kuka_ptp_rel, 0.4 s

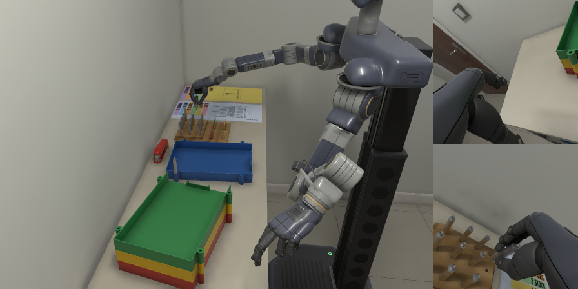R joints 62 75 -96 75 50 -37 37, 639 -385 146, 20 -3 -98, 97 -11 21, 5, tips 15 35 124, 24 54 125, 6 57 125, -10 40 58, -21 40 52. L joints 47 36 35 105 13 -101 -41, 304 600 222, 14 10 -99, -81 -56 -17, 96, tips 15 12 123, 24 -103 125, 6 -106 125, -10 -40 66, -21 -39 59. Torso joints 673. Base. Camera 384 1202 868, 9 -85 -52, -99 -10 0

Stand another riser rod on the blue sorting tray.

R: PTP_REL {A1 2.93, A2 -1.41, A3 -2.35, A4 15.23, A5 -5.77, A6 -3.34, A7 4.20}
R: GRIP(0.0)
R: SET_ring({ring_x 0.4, ring_y 0.7, ring_z -0.9})
L: PTP_REL {A1 -0.04, A2 -0.10, A3 0.03, A4 0.00, A5 0.03, A6 0.10, A7 -0.01}
